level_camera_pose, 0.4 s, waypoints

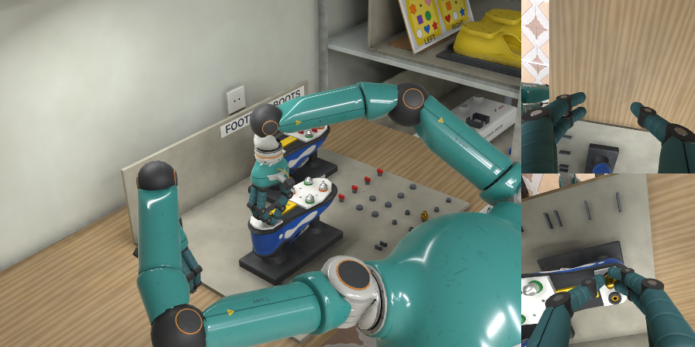R -20 904 1368, 1 100 1, -80 1 -59, 7, tips 0 -13 146, 12 7 147, -12 16 146. L -219 899 1138, 1 100 1, -82 0 58, 62, tips 0 40 145, 12 -39 146, -12 -39 147. Base. Camera 1076, -3 50 86, 100 5 0
R495726592501600501420501441007t500500500i500500500m500500500 L445725534501600501418500558062t500500500i500500500m500500500 B500500500

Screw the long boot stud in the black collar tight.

R494726592500600500475500403017t500495500i500506500m500505500 L445725534501600501418500558063
